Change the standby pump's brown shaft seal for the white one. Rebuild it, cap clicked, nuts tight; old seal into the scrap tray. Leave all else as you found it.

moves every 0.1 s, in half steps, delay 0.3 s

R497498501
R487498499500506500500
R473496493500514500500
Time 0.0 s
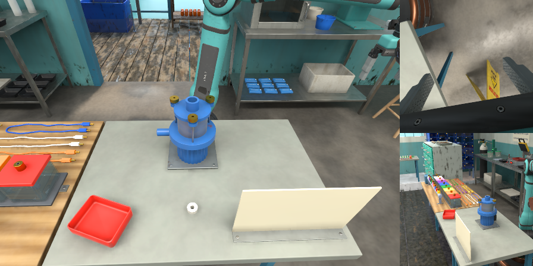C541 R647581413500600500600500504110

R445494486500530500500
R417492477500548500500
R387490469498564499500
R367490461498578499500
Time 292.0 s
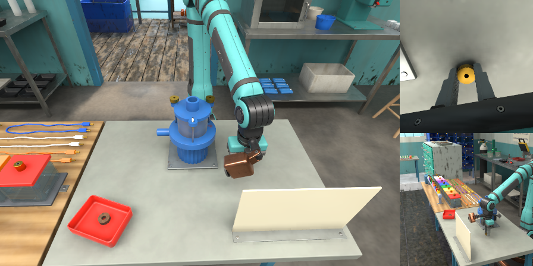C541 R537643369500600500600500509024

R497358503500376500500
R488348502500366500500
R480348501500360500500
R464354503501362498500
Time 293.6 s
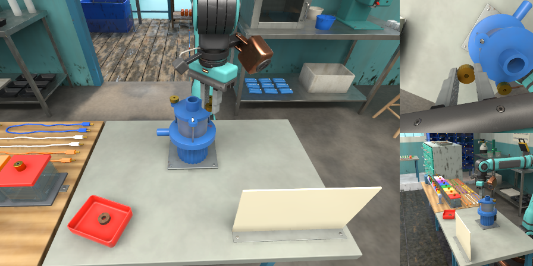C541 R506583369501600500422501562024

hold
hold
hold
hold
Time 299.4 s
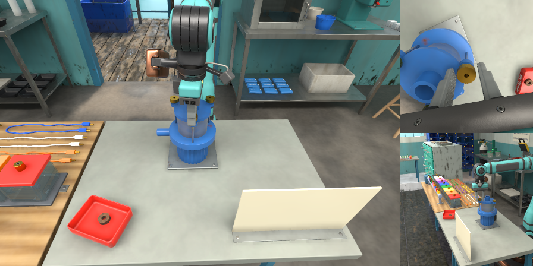C541 R496592369500600500500500400035

R501498503500356500500
R501498503498356499500
R499498502498356499500
R499498502499356497500
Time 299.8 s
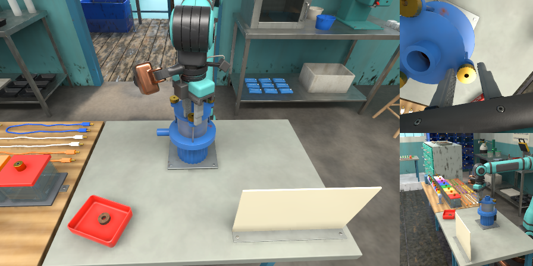C541 R496592369500600500570500429035

R499498502500358500500
R499498502500358500500
R499498502500358500500
R501498503501356498500
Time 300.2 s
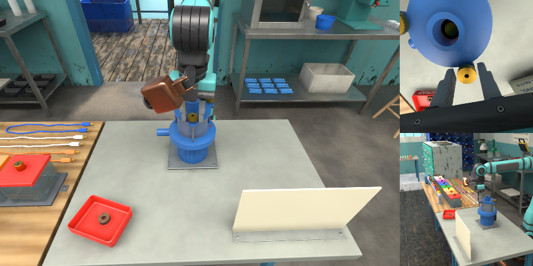C541 R496592369500600500600500500035

R501498503501356498500
R501498503501356498500
R499498502500356500500
R499498502500364500500
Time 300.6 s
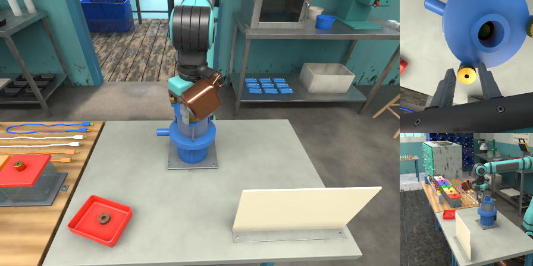C541 R496592369500600500571500570035

R499498502500400500500
R499498502501450498480
R499498502501520498500
R500498500500580500500
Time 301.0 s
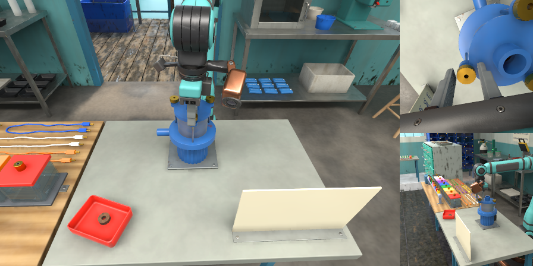C541 R496592369500600500511500599035

R501498503500620500500
R501498503500638500500
R499498502500642500500
R499498502500644500500
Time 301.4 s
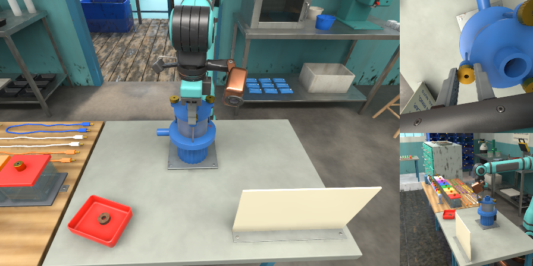C541 R496592369500600500511500599024

R500498500500644500500
R500498500500644500500
R500498500500642500500
R500498500499642502500
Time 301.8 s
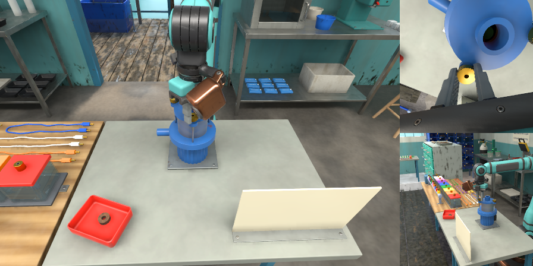C541 R496592369500600500578499563024

R500498500499644502500
R500498500499644502500
R498498499500644500500
R497498501500644500500
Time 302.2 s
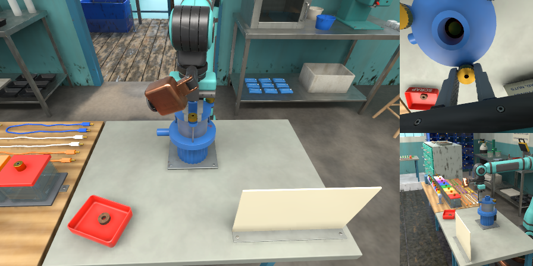C541 R496592369500600500600500490024

R497498501500644500500
R497498501500644500500
R497498501500642500500
R497498501502642501500
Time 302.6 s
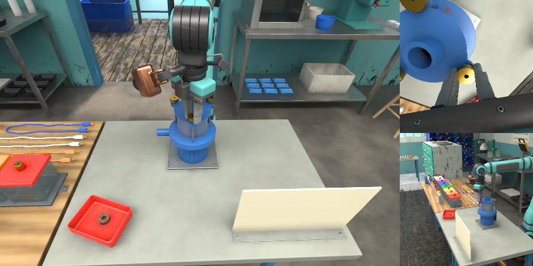C541 R496592369501600500563499422024

R497498501502642501500
R497498501502644501500
R497498501500644500500
R497498503500644500500
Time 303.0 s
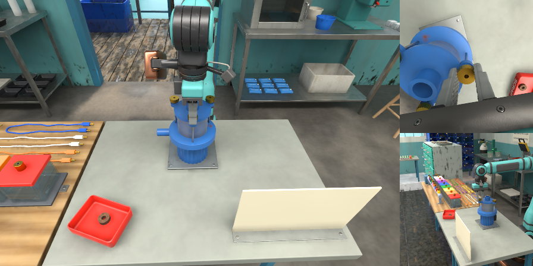C541 R496592369500600500490500400024

R497498503500644500500
R498498504500636500500
R498498504500600500500
hold
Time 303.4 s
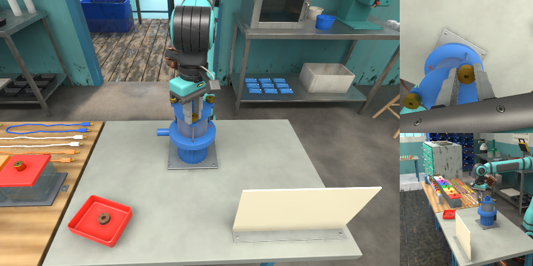C541 R496592369500600500422500437024

hold
hold
R498498504500502500500
hold
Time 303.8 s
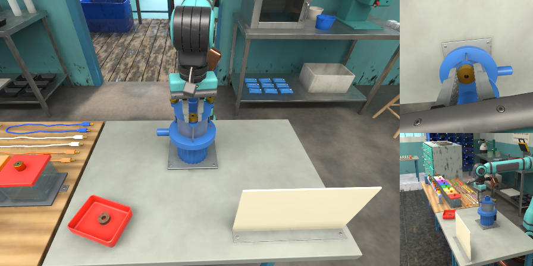C541 R496592369500600500401500484024

hold
hold
R499498502
hold
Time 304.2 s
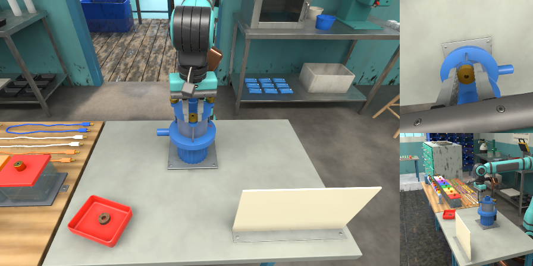C541 R496592369500600500401500486024

hold
hold
R499498502500500500500
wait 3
R499498502500458500511
R498498504500414500500
R498496504500376500500
R498496504500360500500
R501496503500352500500
R501498503500350500500
